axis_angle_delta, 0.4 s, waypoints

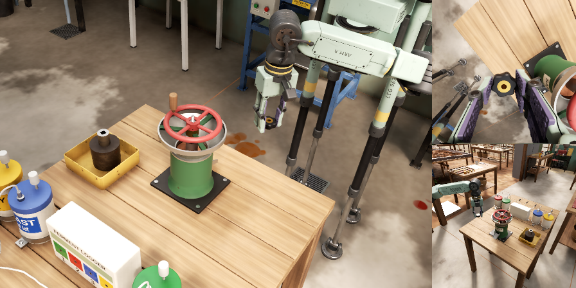R 667 -26 223, 0 0 -100, 81 -59 0, 37. Base. Camera 1479 342 902, -63 -41 -66, -58 81 6

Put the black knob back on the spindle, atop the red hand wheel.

position: 2.9 -3.3 7.1; rotation: 0.01 0.01 1.00 17.4; gripper: 0.1
base: 0.0 0.0 0.0
